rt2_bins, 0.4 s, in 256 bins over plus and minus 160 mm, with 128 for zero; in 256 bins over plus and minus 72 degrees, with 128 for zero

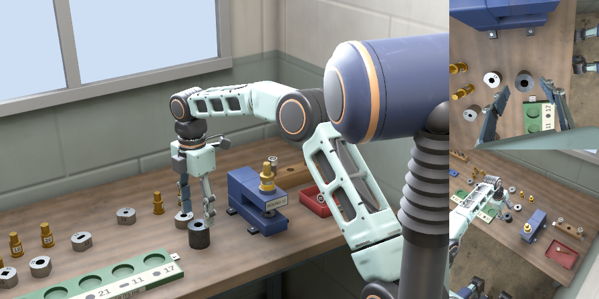R 637 -12 90, 0 -1 -100, -100 -4 0, 76. Base. Camera -434 692 862, 73 -54 -43, -61 -79 -4

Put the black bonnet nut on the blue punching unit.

0 128 128 109 128 128 128 114 128 128 128
